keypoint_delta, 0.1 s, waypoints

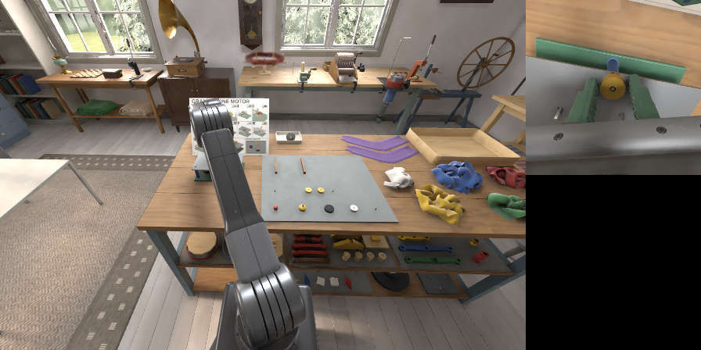R -209 590 844, 0 100 0, 97 0 26, 35. Base. Head 3 41. Camera 679, 0 66 75, 100 0 0

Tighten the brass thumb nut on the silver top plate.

R500499500523501468479501530 B500499500 E499500
